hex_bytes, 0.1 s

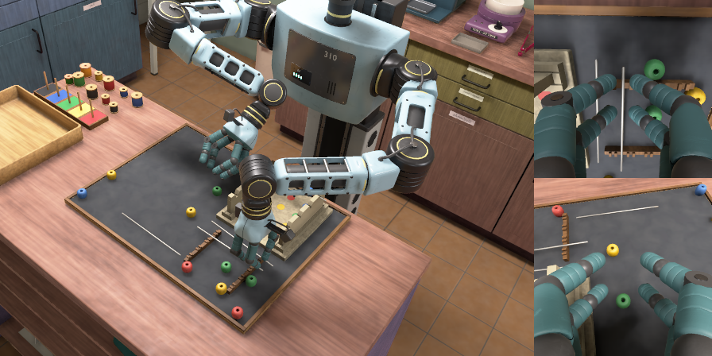R -57 843 963, -58 62 -53, -67 0 74, 33, tips 19 -24 131, 19 24 131, -19 24 131, -19 -24 131. L 45 895 741, 4 100 -3, -60 0 -80, 12, tips 19 14 132, 19 -14 131, -19 -14 131, -19 14 131. Base. Camera 949, 5 67 74, 100 -8 0

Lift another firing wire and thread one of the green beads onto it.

7A0800847800800800B5F800800800800800800800800800800800800800800800800800800E5B800800800800800800800800800800800800800800800
